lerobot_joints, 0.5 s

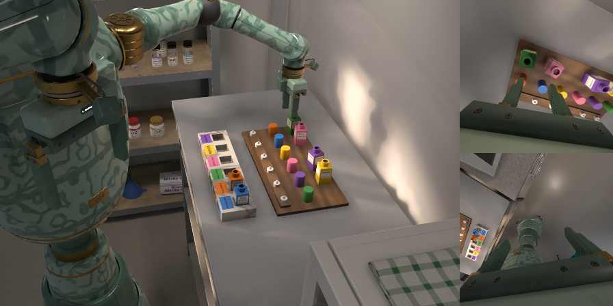R joints 137 39 -103 95 -101 128 -170, 408 -202 500, 0 0 -100, 0 -100 0, 110. L joints 83 91 -105 69 123 -78 50, 296 683 124, 1 -2 -100, 79 -62 2, 50. Torso joints 435. Base. Camera 822 -502 879, -44 68 -59, 84 54 0
{"right_j1.pos": 137.1, "right_j2.pos": 39.5, "right_j3.pos": -103.1, "right_j4.pos": 95.3, "right_j5.pos": -101.2, "right_j6.pos": 128.3, "right_j7.pos": -170.2, "right_grip.pos": 100, "left_j1.pos": 83.2, "left_j2.pos": 90.9, "left_j3.pos": -105.5, "left_j4.pos": 69.5, "left_j5.pos": 123.0, "left_j6.pos": -78.3, "left_j7.pos": 50.1, "left_grip.pos": 45, "t1.pos": 434.8, "forward.pos": 0.0, "left.pos": 0.0, "turn_left.pos": 0.0}

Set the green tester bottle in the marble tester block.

{"right_j1.pos": 137.1, "right_j2.pos": 39.5, "right_j3.pos": -103.1, "right_j4.pos": 95.3, "right_j5.pos": -101.2, "right_j6.pos": 128.4, "right_j7.pos": -170.3, "right_grip.pos": 100, "left_j1.pos": 77.9, "left_j2.pos": 83.2, "left_j3.pos": -107.3, "left_j4.pos": 50.7, "left_j5.pos": 131.8, "left_j6.pos": -75.1, "left_j7.pos": 36.0, "left_grip.pos": 45, "t1.pos": 434.8, "forward.pos": 0.0, "left.pos": -0.1, "turn_left.pos": 0.0}
